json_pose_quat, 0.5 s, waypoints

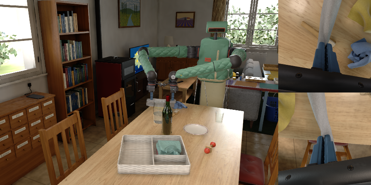R 824 -410 144, 0 0 -100, 94 33 0, 3. L 762 -234 144, 0 0 -100, -95 -32 0, 3. Base. Camera 2655 320 811, -87 -40 -30, -42 91 0
{"right": {"position": [0.824, -0.410, 0.144], "rotation": [0.003, -0.580, -0.815, -0.001], "gripper": 0.003}, "left": {"position": [0.762, -0.234, 0.144], "rotation": [0.000, -0.812, 0.583, 0.001], "gripper": 0.003}, "base": [0.000, 0.000, 0.000]}

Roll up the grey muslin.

{"right": {"position": [0.840, -0.427, 0.128], "rotation": [0.000, -0.575, -0.818, -0.002], "gripper": 0.002}, "left": {"position": [0.776, -0.252, 0.128], "rotation": [0.001, -0.816, 0.579, -0.001], "gripper": 0.001}}
